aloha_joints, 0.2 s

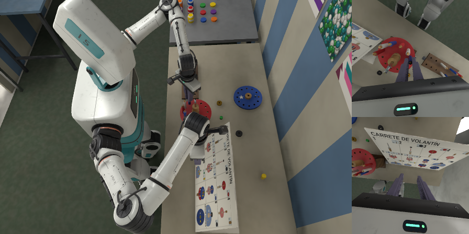R joints 134 55 -112 114 -62 94 60, 379 -249 315, 0 0 -100, -8 -100 0, 48. L joints 109 32 -103 118 103 -81 -62, 364 99 195, 0 0 -100, -57 82 0, 13. Torso joints 371. Base. Camera 358 -588 1226, -5 49 -87, 100 -4 -8
[1.902, 0.563, -1.796, 2.066, 1.796, -1.407, -1.077, 0.10, 2.332, 0.961, -1.950, 1.995, -1.089, 1.643, 1.047, 0.38, 0.371, 0.000, 0.000, 0.000]

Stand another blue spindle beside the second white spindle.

[1.897, 0.562, -1.800, 2.068, 1.789, -1.402, -1.075, 0.06, 2.332, 0.961, -1.950, 1.995, -1.089, 1.643, 1.047, 0.38, 0.371, 0.000, 0.000, 0.000]
